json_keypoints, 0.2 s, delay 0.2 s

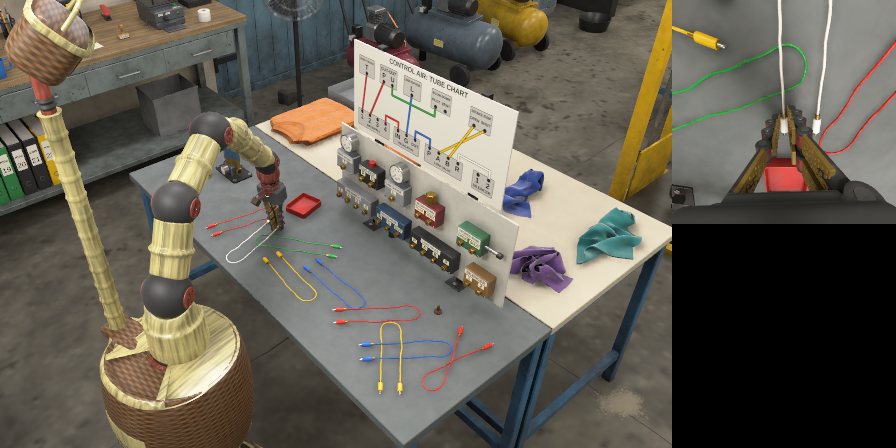R 656 226 25, 11 1 -99, -9 100 0, 11. Base. Camera -584 -1046 1394, 61 50 -61, 62 -78 -2
{"arm": {"points": [643.0, 225.5, 144.5, 657.0, 210.6, 25.2, 654.3, 241.7, 25.1]}, "base": [0.0, 0.0, 0.000]}

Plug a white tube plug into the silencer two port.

{"arm": {"points": [644.1, 231.4, 241.1, 660.4, 222.8, 122.1, 658.5, 242.7, 122.0]}}
